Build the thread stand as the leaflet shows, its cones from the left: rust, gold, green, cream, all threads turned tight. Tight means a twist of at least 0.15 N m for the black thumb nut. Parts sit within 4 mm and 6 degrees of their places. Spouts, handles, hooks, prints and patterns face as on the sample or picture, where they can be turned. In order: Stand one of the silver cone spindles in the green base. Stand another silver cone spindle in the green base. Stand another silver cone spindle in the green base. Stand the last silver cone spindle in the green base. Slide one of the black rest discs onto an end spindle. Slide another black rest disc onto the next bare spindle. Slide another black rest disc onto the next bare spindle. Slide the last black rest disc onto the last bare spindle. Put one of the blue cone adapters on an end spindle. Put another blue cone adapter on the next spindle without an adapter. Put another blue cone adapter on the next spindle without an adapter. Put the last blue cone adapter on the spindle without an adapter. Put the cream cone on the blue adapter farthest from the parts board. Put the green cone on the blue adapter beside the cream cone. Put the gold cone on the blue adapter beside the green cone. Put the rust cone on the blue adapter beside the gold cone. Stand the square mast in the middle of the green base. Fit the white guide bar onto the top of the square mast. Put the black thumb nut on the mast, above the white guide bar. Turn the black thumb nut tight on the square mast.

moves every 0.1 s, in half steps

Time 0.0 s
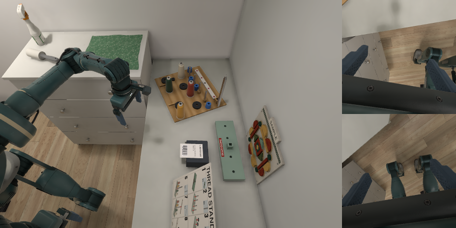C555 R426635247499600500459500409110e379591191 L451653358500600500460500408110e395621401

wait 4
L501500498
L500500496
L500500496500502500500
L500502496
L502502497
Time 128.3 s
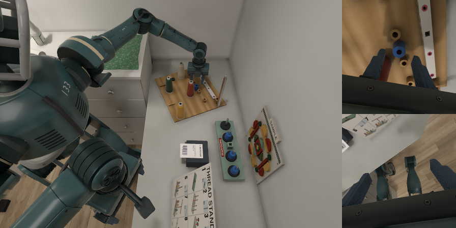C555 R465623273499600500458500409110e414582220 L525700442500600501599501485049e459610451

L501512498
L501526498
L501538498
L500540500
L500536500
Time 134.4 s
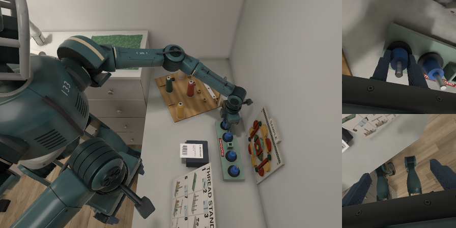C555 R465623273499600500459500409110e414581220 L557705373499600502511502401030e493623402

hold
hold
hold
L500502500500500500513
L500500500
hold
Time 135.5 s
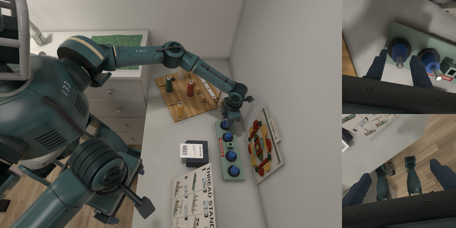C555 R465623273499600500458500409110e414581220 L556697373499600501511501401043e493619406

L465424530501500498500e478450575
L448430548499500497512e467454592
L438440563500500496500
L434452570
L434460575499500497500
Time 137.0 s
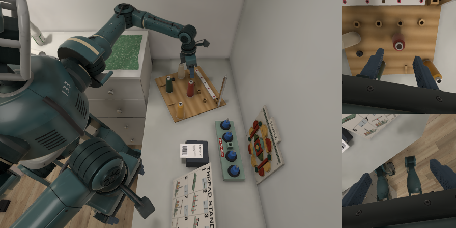C555 R465623273499600500459500409110e414582220 L515670433512599502511501401055e439608460

L464508602500500496500e426508514
L468514602502500497500e437510508
L471518602502500497500
L479526593
L483532578501500498500
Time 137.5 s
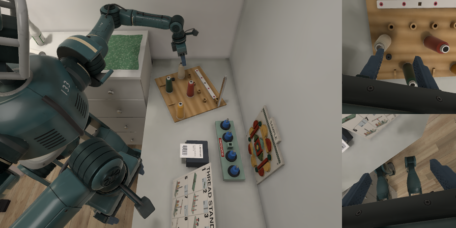C555 R465623273499600500459500409110e414581220 L506674459515599503511501401055e424610462

L487532556501500498500
L490526536
L494516517
hold
hold
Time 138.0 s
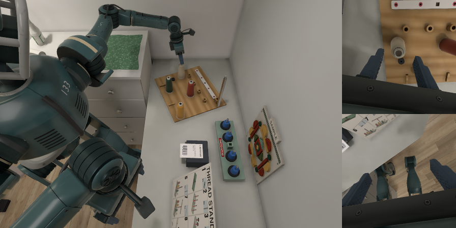C555 R465623273499600500458500409110e414581220 L504679468516599503511501401055e422610462

hold
L500516500499498497500
L500534500
L502552501
L503558499
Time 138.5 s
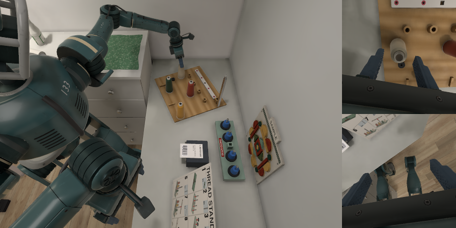C555 R465623273499600500459500409110e414581220 L504687468517599503512501401055e423610462

L501554498e517510499
L500542500
L500528500
L500518500
L500510500
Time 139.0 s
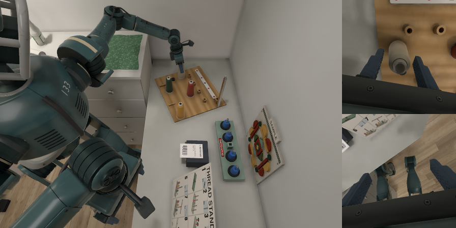C555 R465623273499600500459500409110e414581220 L504696468517598503512501401055e426611462

hold
hold
L500498500500500500476
hold
L500500500
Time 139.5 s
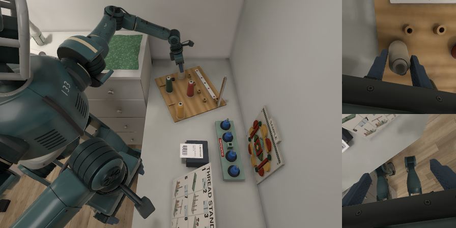C555 R465623273499600500459500409110e414581220 L504696468517598503512501401037e426611462

hold
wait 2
L500498500
L498482499
L498462492
L493444470500502500500
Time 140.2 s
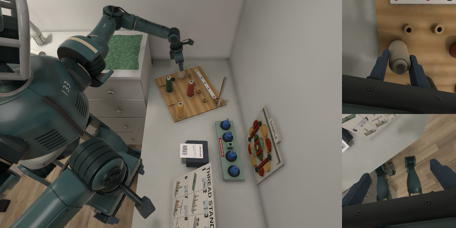C555 R465623273499600500459500409110e414581220 L504692467517598503512501401036e425611462

L489436444500506500500
L487438422500506500500e474498501
L489444407500506500500e488500500
L494452398500508500500e503500499
L496458395499510502500
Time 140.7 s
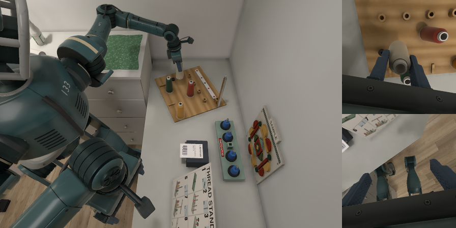C555 R465623273499600500459500409110e414581220 L501678447517598502506501400036e420610462

L502460392499510502500
L505464391500510500500
L511466392498510499500
L513468393498510499500e566500491
L516470393499510502500e579502485
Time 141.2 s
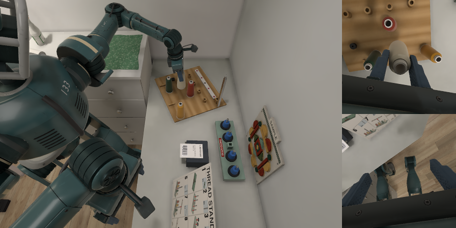C555 R465623273499600500458500409110e414581220 L503668418518598500497501400036e432608461

L521472391500512500500e588500478
L526474392500512500500
L528476393500512500500
L529476394499512502500
L534478394498512499500
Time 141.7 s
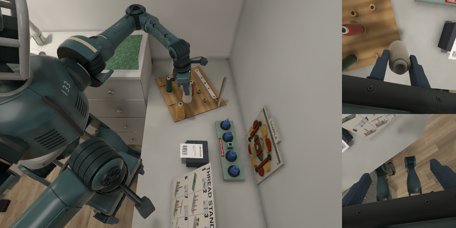C555 R465623273499600500459500409110e414581220 L510661390517599498487501401036e457606452

L538482395498512499500
L543484395500512500500
L546486397500512500500
L548486398498510499500
L551490400498510499500e565488416
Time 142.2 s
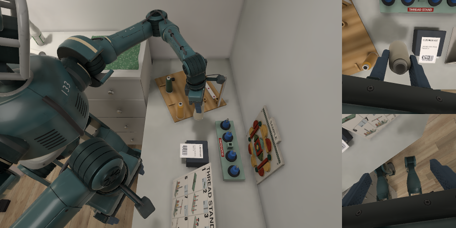C555 R465623273499600500459500409110e414581220 L521658362516599496477500403036e480604432

Re503506499 L555494402500510500500e558486409
L560498405501512498500e552488403
L563502407499510497500
L567506409498510499500
L569512413498508499500
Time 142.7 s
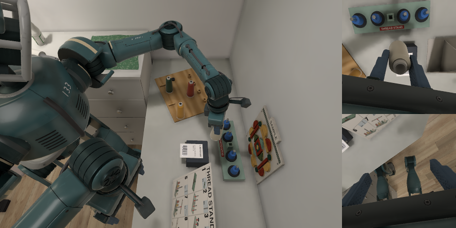C555 R465623273499600500459500409110e415583220 L537658337516599495468500405036e494602407

L573524418498508499500
L573532422499508497500
L566542433501508498500
L558546444e497520400
L540546461499504497500
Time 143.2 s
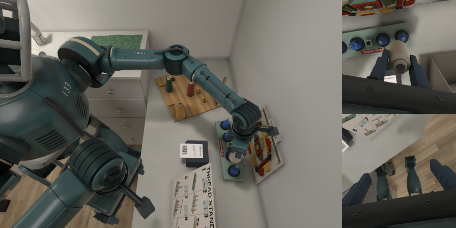C555 R465623273499600500459500409110e415582220 L554667318515599494462501408036e497608378

L524536475
L511522490
L504508498500500500500
hold
hold
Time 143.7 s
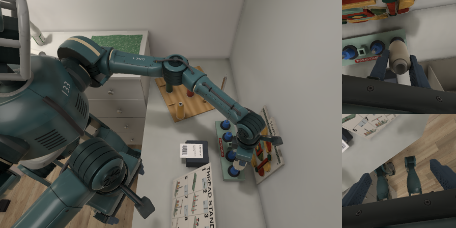C555 R465623273499600500459500409110e415582220 L557672314516598494461501408036e496610371

L499510502
L498522503
L497524501499500502500
L498520499
L500520500
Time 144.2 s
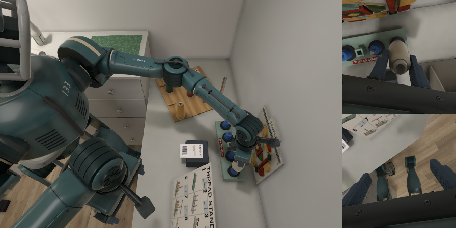C555 R465623273499600500459500409110e415582220 L557676315516599493461500408036e496613371

L500526500
L500540500
L500550500
L500546500
L500534500
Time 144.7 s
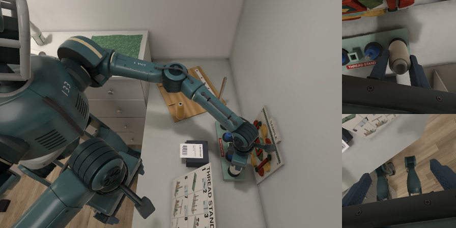C555 R465623273499600500458500409110e415582220 L557687315515599494460500408036e495618369

L500522500
L500516500
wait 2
L500502500
hold
L500502500500500500513
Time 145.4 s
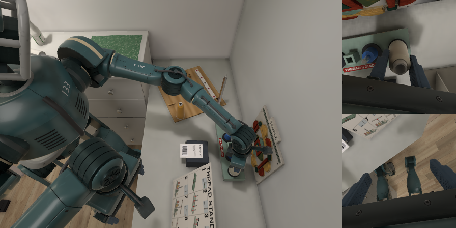C555 R465623273499600500459500409110e415582220 L557690315516599494460500408036e494620368

hold
L502500501
hold
L503494499
L501480498
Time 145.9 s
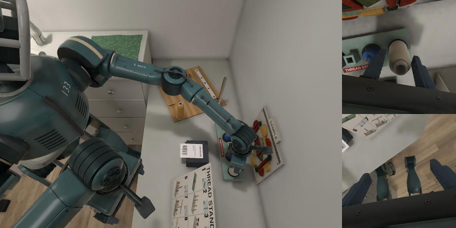C555 R465623273499600500459500409110e415582220 L557690315516599494460500408049e494620368

L500462500
L501446503
L498440503e508462514
L490442517
L480452537502498501500
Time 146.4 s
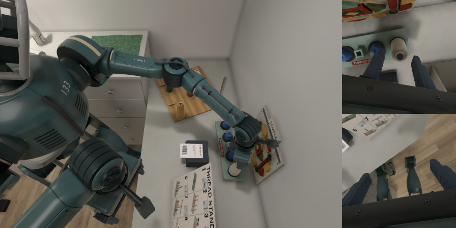C555 R465623273499600500459500409110e415582220 L556677316516599493460500408049e496612373

L465464561501496503500
L455470578501496503500
L450476591502496504500
L447482594502496504506
L445488595501494505500e476486609
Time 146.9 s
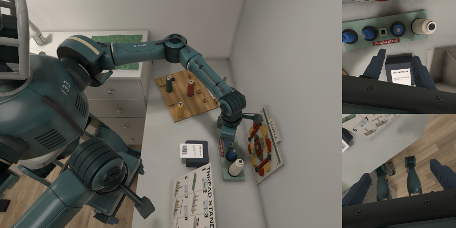C555 R465623273499600500459500409110e415582220 L545669336514599495464501407053e495608401

L444490597501494505500e467484601
L444492597501494505500
L446496596501494505500
L446498596501494505500
L446498596501494505500
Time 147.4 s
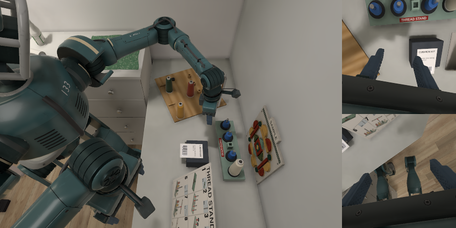C555 R465623273499600500459500409110e415582220 L530667361511599496469500405055e485606426

L445500598501492505500
L445502598503492507500
L445504595503494507500
L445504595501494505500
L445506595501492505500
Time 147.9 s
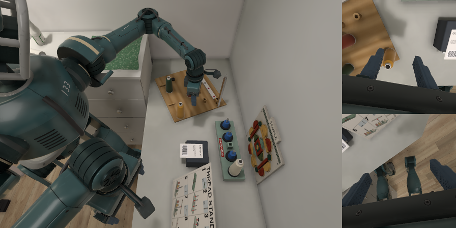C555 R465623273499600500459500409110e415582220 L516667386506600498475500403055e466607446

L445508595501492505500
L446508593502494504500
L447510594502494504500
Re498500499 L446514596501494505500e405506534
L445516595501494505500e404508528
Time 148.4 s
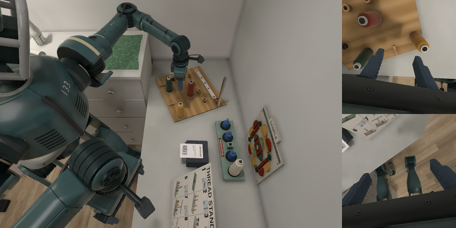C555 R465623273499600500458500409110e415582220 L501670412503600500481500402055e442607459

L447520592e406506520
L448524590501496503500e413500513
L454528584501496503500e423496507
L460530574501496503500e441496501
L470530554e461496500
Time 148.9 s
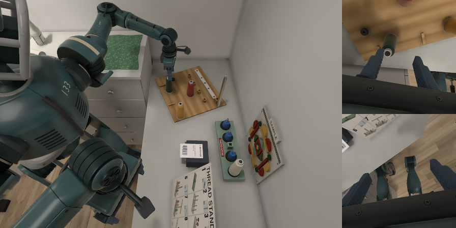C555 R465623273499600500458500409110e415582220 L488676434500600500485500401055e420607462

L479526534502498501500e476500497
L490516517
hold
hold
hold
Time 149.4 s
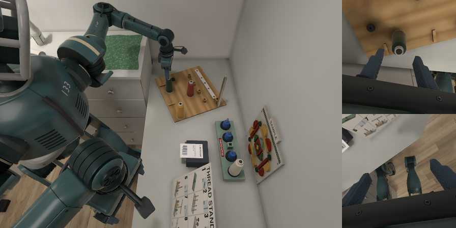C555 R465623273499600500458500409110e415582220 L486679439500600501486501401055e416607462

L500516500
L502534501
L502552501
L500558500
L500554500
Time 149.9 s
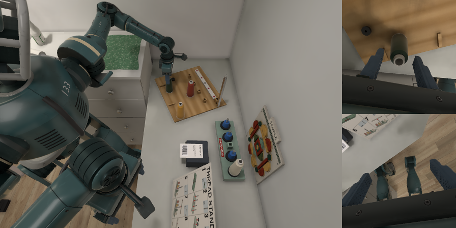C555 R465623273499600500459500409110e415582220 L486690439499600501486501401055e420607462

L500542500
L500528500e511508497
L500518500
hold
L500502500
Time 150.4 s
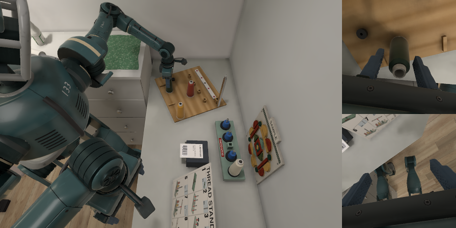C555 R465623273499600500458500409110e415582220 L486696439500600501486501401055e422608462

hold
L500502500500500500476
hold
hold
hold
hold
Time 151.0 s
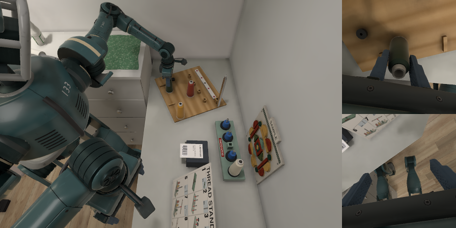C555 R465623273499600500459500409110e415582220 L486696439500600501486501401036e423608462

hold
L501488498
L501470498
L507450488
L519434469
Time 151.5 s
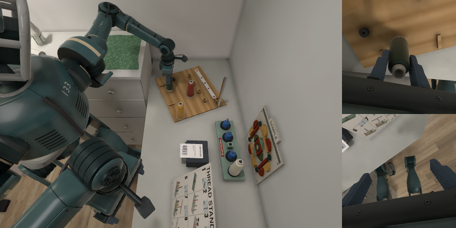C555 R465623273499600500459500409110e415582220 L487689437500600501486501401036e421607462

L533430450
L545432434
L552440422
L555446417
L556454415
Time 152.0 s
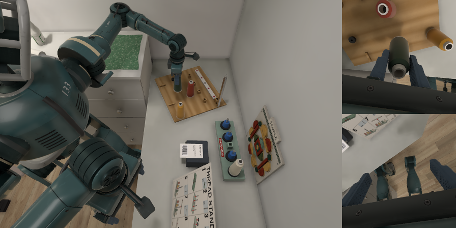C555 R465623273499600500459500409110e415582220 L499673418500600501486501401036e436608460

L557456413
L558460411
L558464411
L559466410e594490449
Re500496500 L559468410e589484442
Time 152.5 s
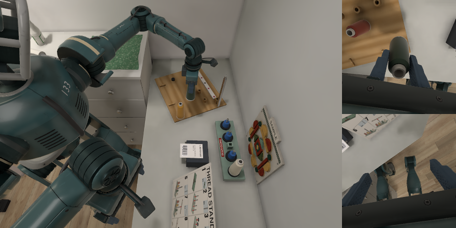C555 R465623273499600500459500409110e415582220 L515663395499600501486501401036e461607450

L560472408500500500500e587482433
L561476411e581486428
L560478408e575486422
L561480406e569488418
L561486406e564490410
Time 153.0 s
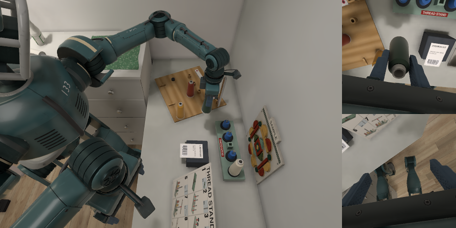C555 R465623273499600500459500409110e415582220 L531658371499600501486501401036e482603430

L560492408e557494406
L560498408e548492401
L563504407
L563512407
L559524410
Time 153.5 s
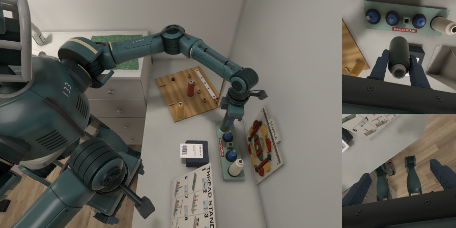C555 R465623273499600500459500409110e414582220 L547659346499600501486501401036e495602402

L554540418
L549552431
L537554450
L523548470
L513532487
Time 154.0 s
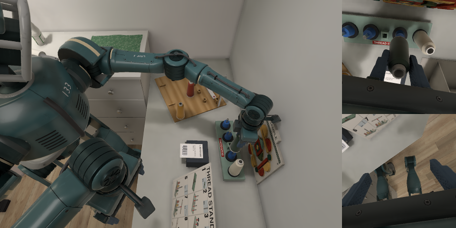C555 R465623273499600500459500409110e415582220 L557671332500600501486501401036e497609376

L505516496
hold
hold
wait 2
L500512500
L500522500
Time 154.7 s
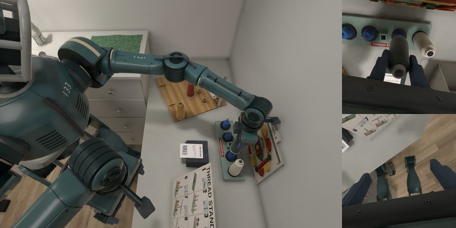C555 R465623273499600500459500409110e414582220 L557673332500600501486501401036e496611375

L500524500
L502518501
L500520500
L500526500
L500538500
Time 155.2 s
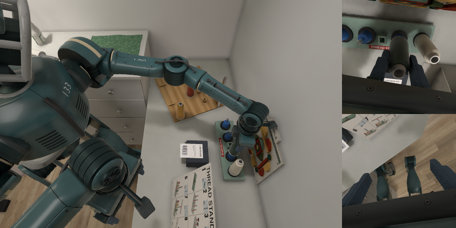C555 R465623273499600500458500409110e414582220 L557679332500600501486501401036e496614374

L498548499
L498548499
L500536500
L500524500
L501516498
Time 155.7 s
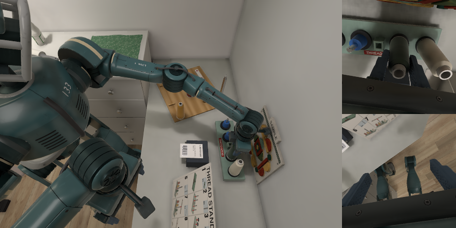C555 R465623273499600500459500409110e414582220 L557689332500600501486501401036e495620371

L500508500
hold
hold
L502502501500500500513
hold
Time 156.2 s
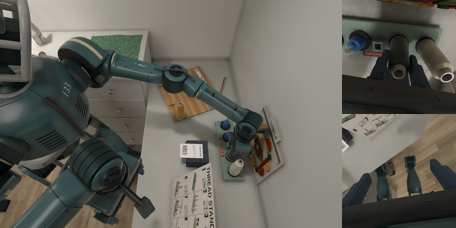C555 R465623273499600500459500409110e414582220 L557690332500600501486501401036e495620371

L502500501
L500494500
L500480500
L500464500
L500444500
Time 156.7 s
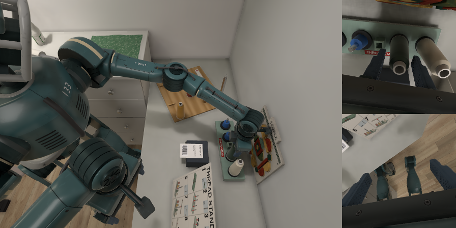C555 R465623273499600500459500409110e414582220 L557687332500600501486501401049e495618372

L497432501
L486434515e511458547
L471444532
L452456555
L438464568499500502507
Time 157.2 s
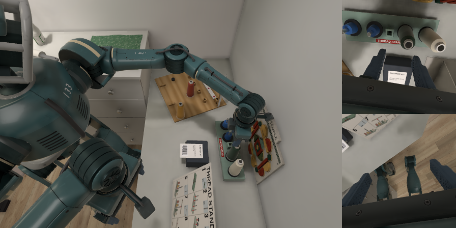C555 R465623273499600500459500409110e414583220 L552671338501600501486501401049e497609388

L427476578
L426484579
L426492579
L426498579e458492601
L427502582
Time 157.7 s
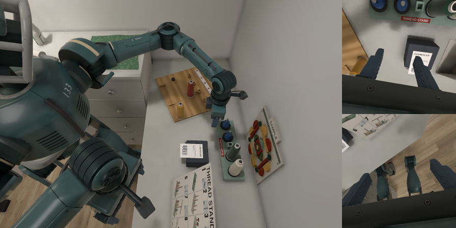C555 R465623273499600500459500409110e414583220 L533667358500600501486501401056e489607419

L427506582
L425512581
L426516579
L429522579
L431528575
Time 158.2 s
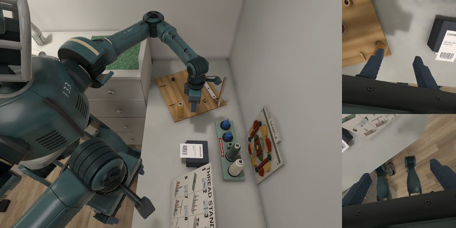C555 R465623273499600500458500409110e414582220 L513670379500600500486500401056e472608441

L438536568
L447540557
L465538539
L478532524
L490520513
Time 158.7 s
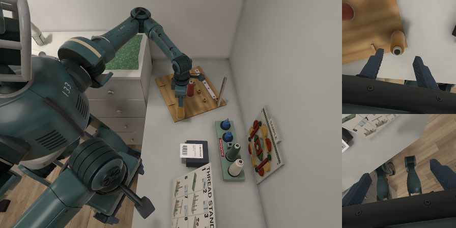C555 R465623273499600500458500409110e414582220 L501679392499600500486500401056e458609451

L497506505
hold
hold
L501516498
L499534497498500499500
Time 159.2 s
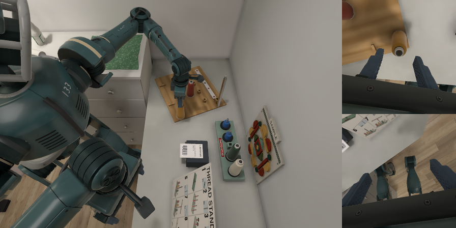C555 R465623273499600500459500409110e414582220 L501682392499600500486500401056e458609452

L498552499
L500558500
L500554500
L500542500
L500528500
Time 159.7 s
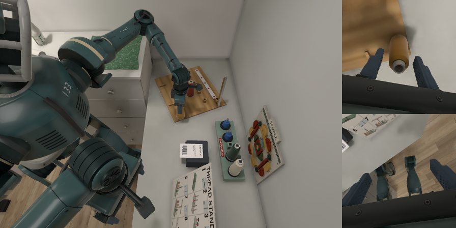C555 R465623273499600500459500409110e414582220 L500695392499600500486500401056e461611450

L500516500
L500508500
hold
hold
L500500500500500500476
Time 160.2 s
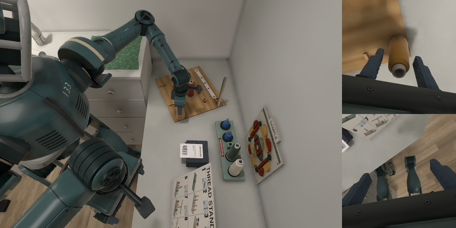C555 R465623273499600500459500409110e414582220 L500696392499600500486500401056e462612449

hold
hold
hold
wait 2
L500498500500500500496
L501482498
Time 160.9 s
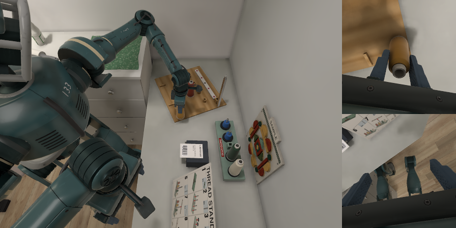C555 R465623273499600500459500409110e414582220 L500696392499600500486500401035e462612449

L509462494
L528446482
L550438467
L570440454e556490461
L581448446e564490448
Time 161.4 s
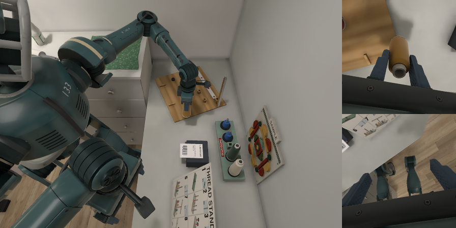C555 R465623273499600500459500409110e414582220 L510684386499600500486499401035e468610445

L585454444501500498500e567490440
L586460442e567490431
L590462440
L590466440
L590470440
